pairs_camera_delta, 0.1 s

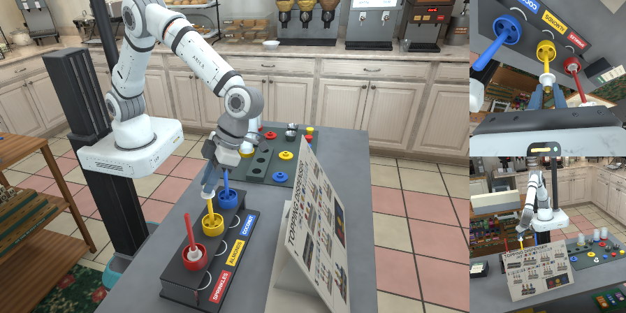R -68 69 725, -40 83 39, 29 52 -81, 20. Base. Camera 690, -6 -84 -54

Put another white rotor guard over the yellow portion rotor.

position x=+2 y=+31 z=+20 rotation rx=+0.0 ry=+0.0 rz=-0.1 grip=-6 | base forward=+0 left=+0 turn_left=+0.0
